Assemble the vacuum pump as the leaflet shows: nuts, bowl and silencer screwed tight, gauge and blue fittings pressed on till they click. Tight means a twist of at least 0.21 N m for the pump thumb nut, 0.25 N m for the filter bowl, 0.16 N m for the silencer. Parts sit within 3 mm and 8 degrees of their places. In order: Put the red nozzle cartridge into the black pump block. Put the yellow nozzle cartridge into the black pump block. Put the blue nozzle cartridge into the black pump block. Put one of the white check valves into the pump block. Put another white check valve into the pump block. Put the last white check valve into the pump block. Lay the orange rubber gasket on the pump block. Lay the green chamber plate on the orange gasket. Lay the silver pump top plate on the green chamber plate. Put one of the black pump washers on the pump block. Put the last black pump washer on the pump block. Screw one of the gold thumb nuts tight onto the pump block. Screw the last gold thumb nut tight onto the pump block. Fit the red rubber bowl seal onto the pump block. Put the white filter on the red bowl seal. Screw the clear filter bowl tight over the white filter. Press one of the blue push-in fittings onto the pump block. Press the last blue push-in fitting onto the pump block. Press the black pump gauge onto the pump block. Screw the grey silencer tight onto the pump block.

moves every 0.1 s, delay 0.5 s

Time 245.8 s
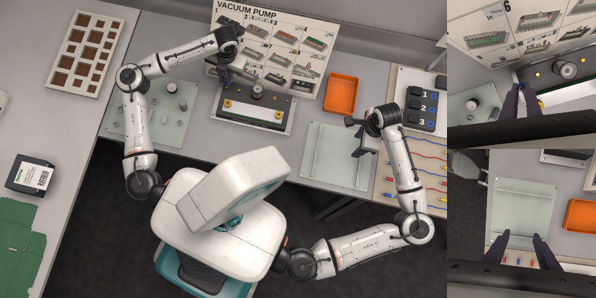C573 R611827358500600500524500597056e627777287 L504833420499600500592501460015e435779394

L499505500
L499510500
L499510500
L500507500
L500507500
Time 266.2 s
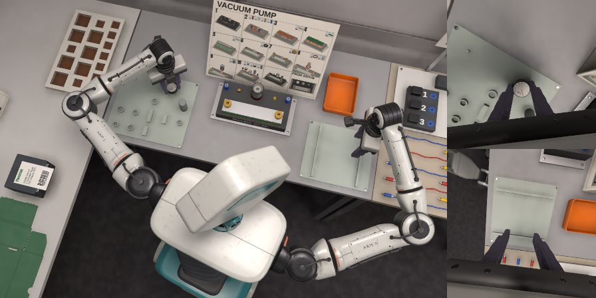C573 R611827358500600500524500597056e627777287 L454852422500600500591500542038e395788376

L546483497e532488520
L549490496e536491520
L550493496e538492518
L551495496500499499500
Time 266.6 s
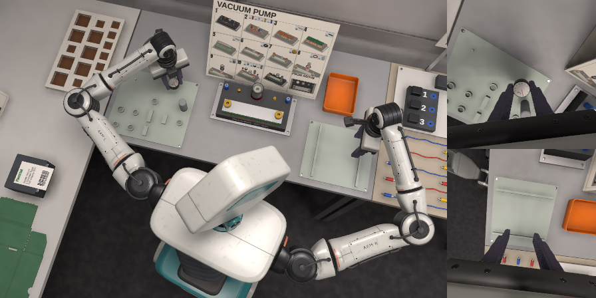C573 R611826358500600500524500597056e627777287 L459840422500600500591500542038e397786378

L551495496
L551496496
L550498497
L547502497e540495505
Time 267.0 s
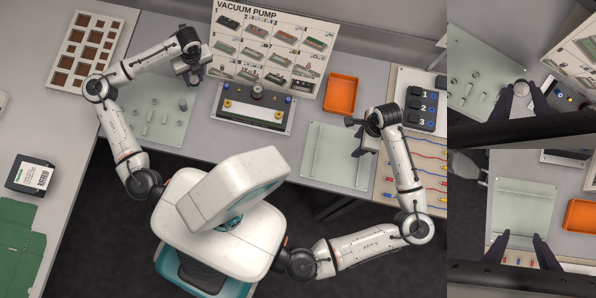C573 R611826358500600500524500597056e627777287 L479833421499600500590501543038e411780387

L541508497
L525515498
L510519500
L502512500
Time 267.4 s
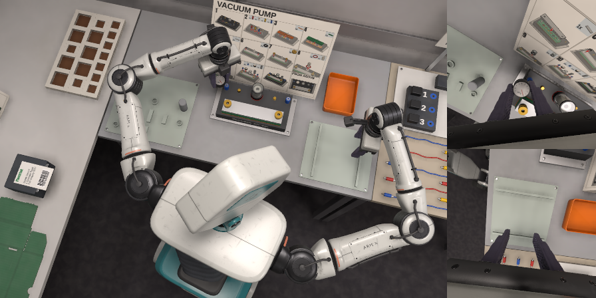C573 R611826358500600500524500597056e627777287 L501831419499600500590501544038e430778393

hold
hold
hold
hold
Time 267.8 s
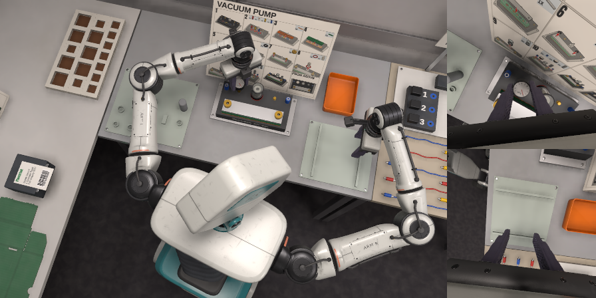C573 R611827358500600500524500597056e627777287 L516836418499600500590501544038e445778395

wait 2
L499499501
hold
L500500500
hold
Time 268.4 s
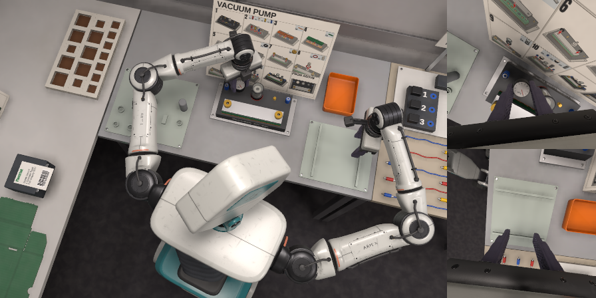C573 R611827358500600500524500597056e627777287 L516838418500600500590500544038e445779395

hold
L500505500
L500510500
L500511500
L500508500
L500506500
L500506500
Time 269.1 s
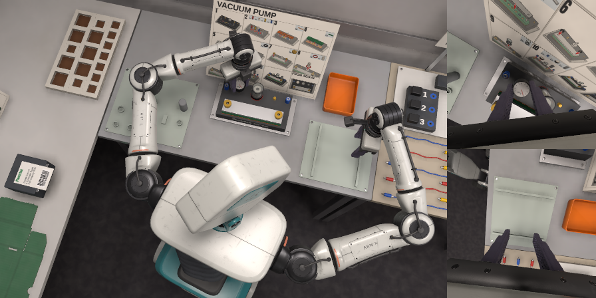C573 R611827358500600500524500597056e627777287 L516838418500600500590500544038e445779395

L500504500
hold
hold
L500505500
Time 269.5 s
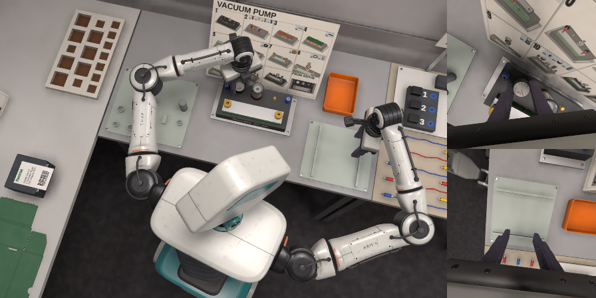C573 R611827358500600500524500597056e627777287 L516842418500600500590500544038e445782395

L500509500
L500512500
L500514500
L500516500
L500517500
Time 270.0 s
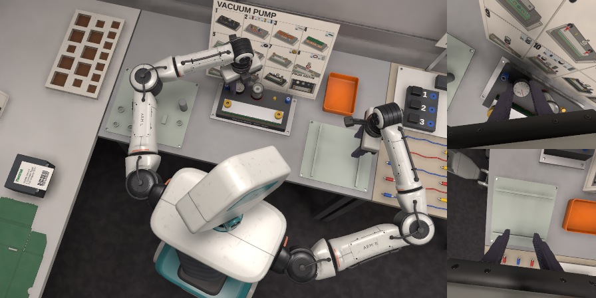C573 R611826358500600500524500597056e627777287 L516843418500600500590500544038e444782395

hold
L500518500
hold
hold
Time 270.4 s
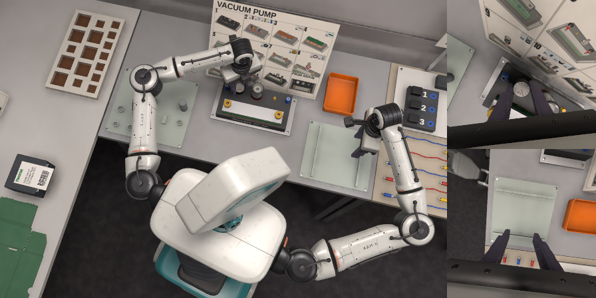C573 R611826358500600500524500597056e627777287 L516843418500600501590500544038e445782396

L500507500
L500499500
L500497500
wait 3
L500497500500500500510
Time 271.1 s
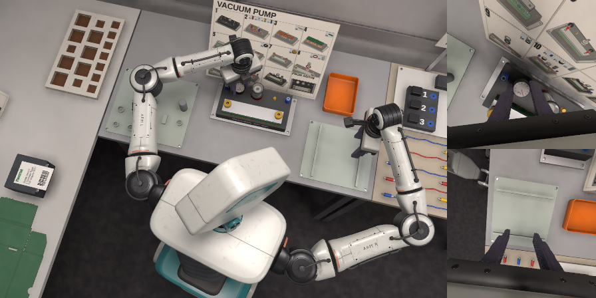C573 R611827358500600500524500597056e627777287 L516843418500600501590500544038e445782396

hold
hold
hold
hold
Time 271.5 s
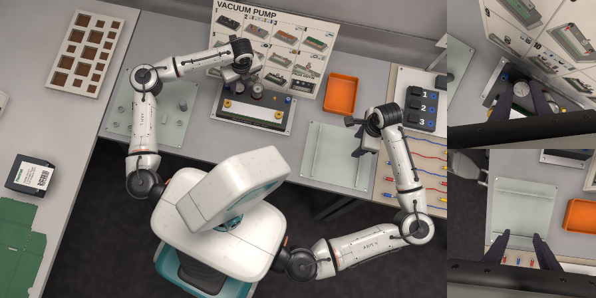C573 R611826358500600500524500597056e627777287 L516843418500600501590500544038e444782396

hold
hold
hold
hold
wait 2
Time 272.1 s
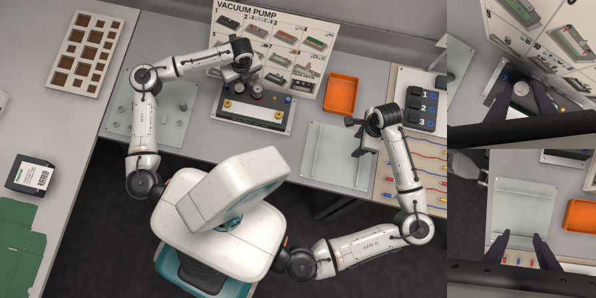C573 R611826358500600500524500597056e627777287 L516842418500600501590500544048e444782395

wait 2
L500488500500499500500e501491499
L499476499500498500496e500485498
L491473497500492500500
L481477495499486500500
L473484494499483500500
L468492492500483500500
